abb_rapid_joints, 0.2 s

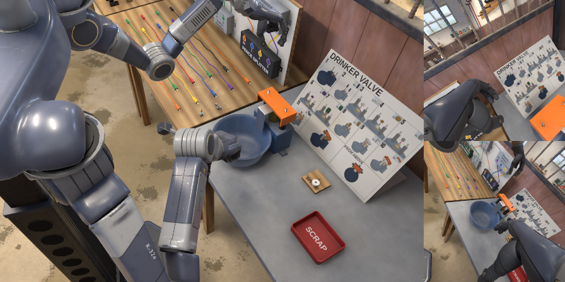R joints 56 53 -96 127 42 -73 23, 362 -62 233, 0 0 -100, 71 70 0, 96, tips 15 -12 123, 24 105 124, 6 106 125, -10 40 66, -22 39 60. L joints 27 46 -13 80 29 -80 -1, 638 295 306, 16 -23 -96, -99 -5 -15, 34, tips 15 -22 124, 24 -72 125, 6 -71 125, -10 -40 66, -21 -39 59. Torso joints 719. Base. Camera 225 -578 978, 15 61 -78, 97 -24 -1
T_ROB_R: MoveAbsJ [56.3,53.1,-96.1,127.4,41.8,-72.9,23.1], vmax, fine, tool0;
T_ROB_R: g_MoveTo 96.0;
T_ROB_R: Set_thumb [15.1,-12.3,123.0];
T_ROB_R: Set_index [23.9,105.4,124.4];
T_ROB_R: Set_middle [5.9,106.3,125.3];
T_ROB_R: Set_ring [-9.7,39.6,66.4];
T_ROB_R: Set_little [-21.6,39.1,60.0];
T_ROB_L: MoveAbsJ [27.5,46.5,-13.0,79.7,29.3,-80.4,-1.2], vmax, fine, tool0;
T_ROB_L: g_MoveTo 34.3;
T_ROB_L: Set_thumb [14.6,-22.1,124.5];
T_ROB_L: Set_index [23.5,-71.6,125.4];
T_ROB_L: Set_middle [6.2,-71.3,125.2];
T_ROB_L: Set_ring [-9.7,-40.0,65.8];
T_ROB_L: Set_little [-21.1,-39.1,59.4];
Set_torso [718.6];
Set_base [0.0,0.0,0.0];

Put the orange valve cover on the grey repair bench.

T_ROB_R: Set_thumb [14.9,-12.0,123.1];
T_ROB_R: Set_index [23.1,105.6,124.2];
T_ROB_R: Set_ring [-9.8,39.7,65.7];
T_ROB_R: Set_little [-21.0,38.9,60.1];
T_ROB_L: MoveAbsJ [28.4,51.0,-24.7,79.3,32.3,-80.1,10.3], vmax, fine, tool0;
T_ROB_L: g_MoveTo 34.4;
T_ROB_L: Set_thumb [14.8,-21.9,124.6];
T_ROB_L: Set_middle [6.1,-71.3,125.2];
T_ROB_L: Set_ring [-9.7,-40.0,65.9];
T_ROB_L: Set_little [-20.8,-39.0,59.4];
